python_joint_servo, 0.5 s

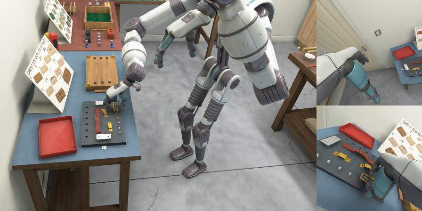R joints 61 28 -78 99 18 -87 89, 674 -23 839, 0 0 -100, 94 -33 0, 10, tips 24 35 134, 26 77 136, 9 54 80. L joints 79 55 -22 103 64 -109 25, 646 427 1414, 0 0 -100, -100 0 0, 119, tips 21 14 152, 30 -130 154, 6 -130 154. Torso joints 554. Base. Camera 1180 1110 1906, -45 -63 -64, -86 51 10
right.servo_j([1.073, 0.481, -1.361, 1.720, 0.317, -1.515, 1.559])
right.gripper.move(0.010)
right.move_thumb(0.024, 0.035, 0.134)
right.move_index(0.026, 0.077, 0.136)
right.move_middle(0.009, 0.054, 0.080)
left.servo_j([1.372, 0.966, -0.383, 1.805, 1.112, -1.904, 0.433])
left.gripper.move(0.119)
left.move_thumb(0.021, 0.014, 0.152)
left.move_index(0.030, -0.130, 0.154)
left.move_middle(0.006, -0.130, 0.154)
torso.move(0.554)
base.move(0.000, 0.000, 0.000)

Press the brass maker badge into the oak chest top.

right.servo_j([1.089, 0.489, -1.340, 1.755, 0.340, -1.552, 1.545])
right.gripper.move(0.000)
right.move_thumb(0.025, 0.041, 0.131)
right.move_index(0.028, 0.070, 0.132)
right.move_middle(0.009, 0.055, 0.079)
